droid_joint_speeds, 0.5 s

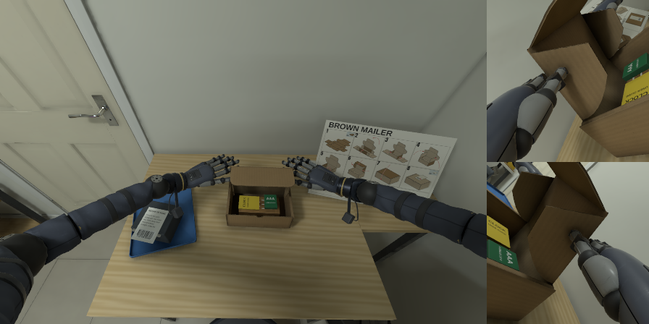R joints 48 56 -83 80 1 26 48, 569 -211 105, 41 40 -82, 37 75 55, 28, tips 54 105 74, 25 141 100, 4 154 102, -18 145 97, -40 123 85. L joints 41 41 -68 80 -39 20 79, 581 90 104, 38 -43 -82, -31 77 -55, 29, tips 55 -105 74, 26 -144 96, 4 -153 102, -18 -145 97, -40 -123 85. Torso joints 786. Base. Head 0 48. Camera 128 0 716, 67 0 -74, 0 -100 0

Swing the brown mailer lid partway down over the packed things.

[-0.70, -0.19, 0.67, -0.16, 0.18, 0.25, -1.00, 0.69, 0.008, -0.003, 0.001, 0.002, 0.003, -0.005, 0.000, 0.000, 0.000, 0.000, 0.000, 0.000, 0.000, 0.000, 0.000, -0.70, -0.31, 0.81, -0.14, 0.06, 0.28, -1.13, 0.68, 0.003, 0.003, 0.002, 0.002, -0.002, -0.002, 0.000, 0.000, 0.000, 0.000, 0.000, 0.000, 0.000, 0.000, 0.000, 0.000, 0.000, 0.000, 0.000, 0.00, 0.00]
